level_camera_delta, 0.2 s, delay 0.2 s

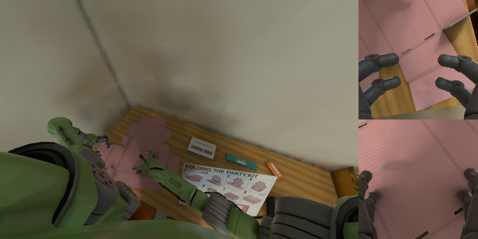R -233 813 248, -50 76 42, 64 -1 77, 126, tips 18 -74 147, 18 74 147, -18 74 146, -18 -74 147. L -456 698 284, 37 93 -6, -66 22 -72, 49, tips 18 32 132, 18 -33 132, -18 -33 132, -18 33 132. Base. Camera 839, 0 80 60, 100 0 0

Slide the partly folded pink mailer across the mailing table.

R502490500499501500500t500500500i500500500m500492502r500507502 L547508498482452483499t500500500i500499500m500499500r500500500 B500500500
